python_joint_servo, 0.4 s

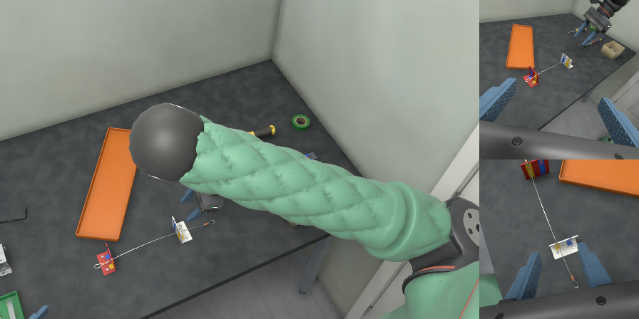R joints 116 -10 146 126 -54 -56 19, 625 -412 162, 45 16 -88, 52 -84 12, 49. L joints 36 20 -29 99 -89 82 -51, 765 -9 284, -12 -89 -44, -99 13 1, 110. Torso joints 808. Camera 418 285 1357, 7 -60 -80, -97 -22 8
right.servo_j([2.022, -0.177, 2.554, 2.207, -0.945, -0.979, 0.335])
right.gripper.move(0.049)
left.servo_j([0.628, 0.354, -0.499, 1.728, -1.551, 1.428, -0.898])
left.gripper.move(0.110)
torso.move(0.808)

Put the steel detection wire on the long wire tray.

right.servo_j([1.943, -0.279, 2.556, 2.088, -1.030, -0.940, 0.433])
right.gripper.move(0.046)
